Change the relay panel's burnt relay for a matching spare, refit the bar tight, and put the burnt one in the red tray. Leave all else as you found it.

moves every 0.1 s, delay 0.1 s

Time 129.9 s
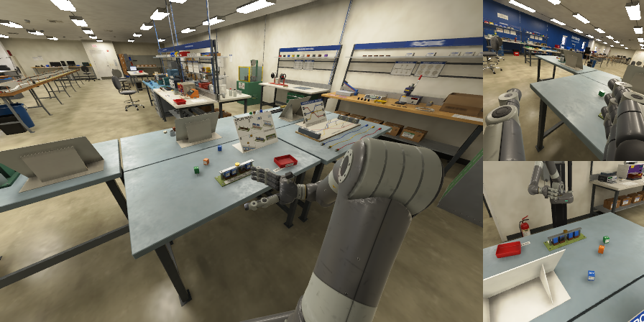C533 R513614377402507518517488598152t500408676i530590678m500590678r470590678e555538301

hold
B503500501
B511500503
B523500506
B534500510
B543501512
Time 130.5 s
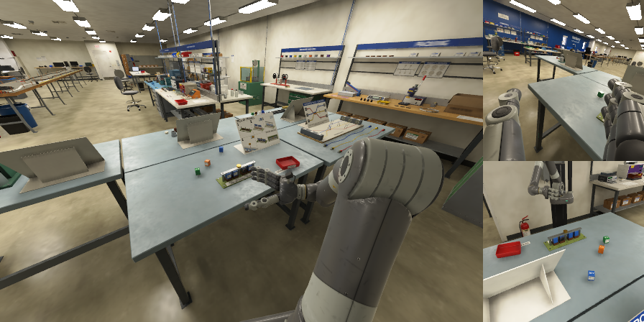C533 R513614377402507519518488598152t500408676i530590678m500590678r470590678e556538299

B551501515
B558501515
B563501516
B565501518
B565501518
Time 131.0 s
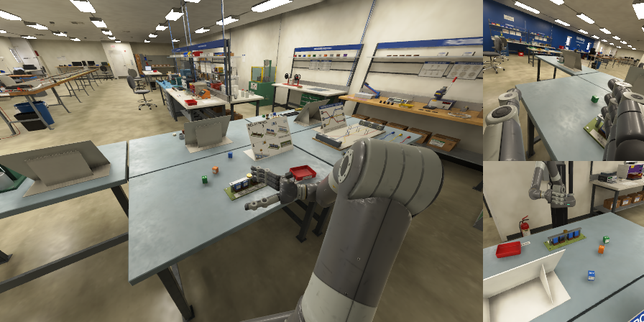C533 R513614377402507518518488598152t500408676i530590678m500590678r470590678e556538297

B563501517
B560501516
B555501515
B547501513
B537500510
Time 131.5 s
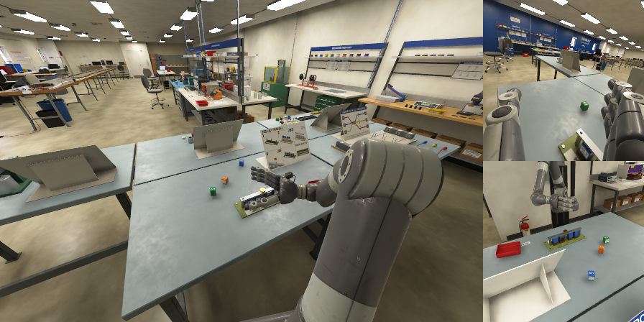C533 R513614377402507518517488598152t500408676i530590678m500590678r470590678e556538297

B527500507
B517500505
hold
hold
hold
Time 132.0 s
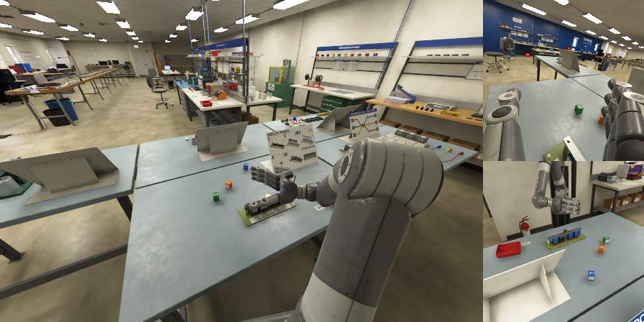C533 R513614377402507518517488598152t500408676i530590678m500590678r470590678e555538300

hold
hold
Ri500504499r500504499
Ri500514494r500514494
Ri500522488r500522488
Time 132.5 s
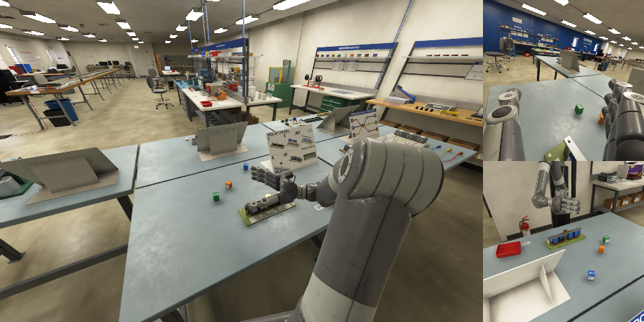C533 R513614377402507518517488598152t500408676i530593677m500590678r470593677e555538301

Ri500520488r500520488
Ri500516489r500516489
Ri500514489r500514489
Ri500511491r500511491
Ri500507494r500507494
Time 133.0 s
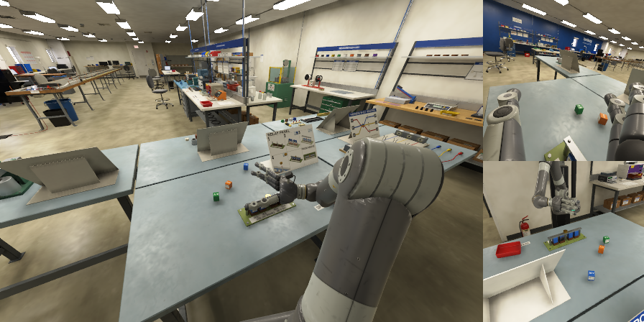C533 R513614377402507518518488598152t500407676i530620661m500590678r470620661e555538301

Rt500502500m500499500
R502501502502502497500t500510500m500490500
R505503504505506493500t500512500m500488500
R509506507508511485500t500511499m500489499
R512509511509516477500t500509499m500490499
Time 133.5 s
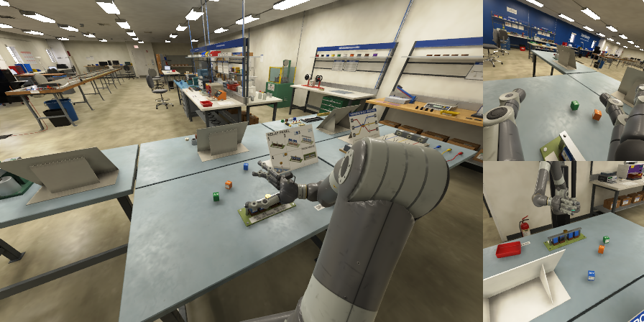C533 R514615378404513525522482596138t500417676i530625657m500579679r470625657e554537298

R513509513506519474500t500507500m500489500
R512509512501519474500t500506500m500488500
R512508511497518475500t500507500m500488500
R511507511494518477500t500507500m500488500
R509506510491517479500t500508500m500488500
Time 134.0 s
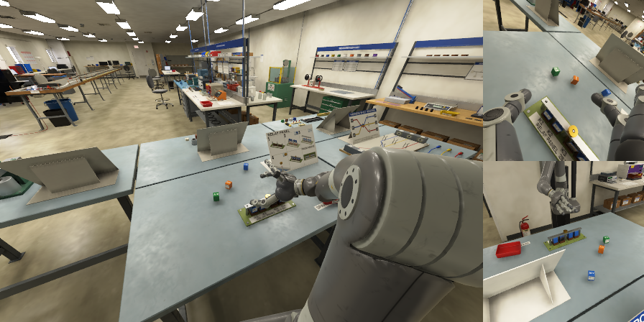C533 R522621386432551552538464585111t500428676i530625657m500562678r470625657e540529277

R508506510490517481500t500508500m500488500
R507505509490515484500t500509500m500488500
R505504508489513488500t500509500m500488500
R505503508489512489500t500510499m500489500
R505504509489512490500t500510500m500495500
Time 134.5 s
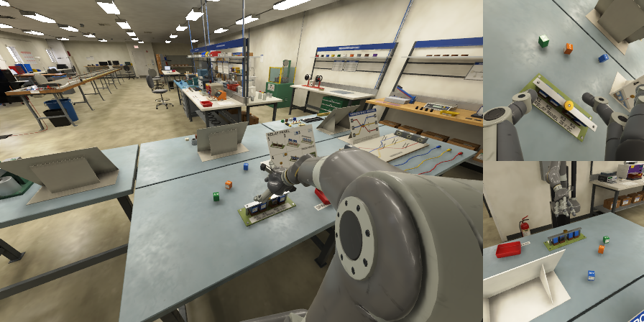C533 R526625391464576554551468580082t500439676i530625657m500544678r470625657e534528266

R505504508489513491500t500510500m500496500
R505505508487513492500t500510500
R505505509486513493500t500511500
R507506510485514494500t500502499m500496499
R508508512481519495500t500514498i500495504m500477494r500495504
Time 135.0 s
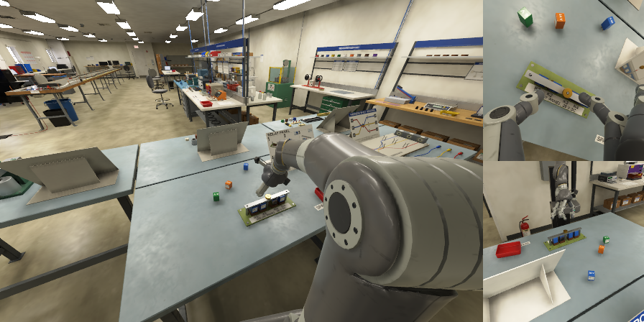C533 R530628395488591540566478572062t500453676i530625657m500539678r470625657e535529274

R510511514476524495500t500505500i500500501m500500501r500500501
R511523515476524497500m500506501
R510534513478522500500t500500501
R507534507485515501500
R503527503494506500500
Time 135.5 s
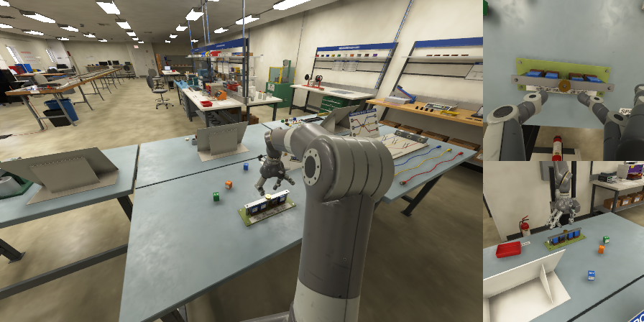C533 R535639401500600503589499545055t500459676i530624657m500538678r470624657e540537303

R500514499
R499505499
R500501501500500500500
R500500500
Rt500503500m500498500
